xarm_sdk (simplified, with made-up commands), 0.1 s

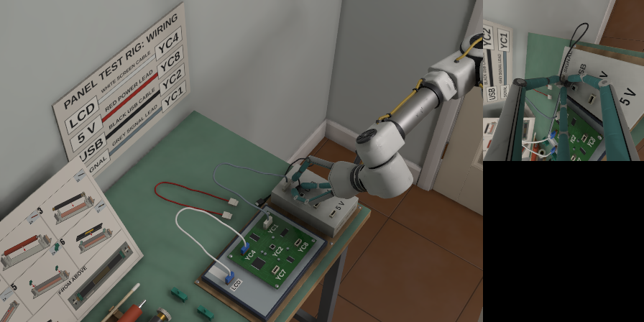R 523 -220 78, 71 -12 -69, -61 37 -70, 20, tips 0 -15 200, 15 9 200, -15 9 200. Base. Camera 172 761 1437, 29 -56 -78, -89 -46 0
arm.set_servo_cartesian([522.8, -219.5, 78.0, -134.6, 10.9, -110.5])
arm.set_gripper_position(98)
arm.move_thumb(0.0, -15.4, 199.9)
arm.move_index(14.7, 8.7, 199.9)
arm.move_middle(-14.7, 8.6, 199.5)
base.move(0.0, 0.0, 0.0)

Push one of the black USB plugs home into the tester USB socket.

arm.set_gripper_position(73)
arm.move_thumb(0.0, -15.3, 199.9)
arm.move_index(11.4, 6.1, 199.9)
arm.move_middle(-11.4, 6.9, 199.5)
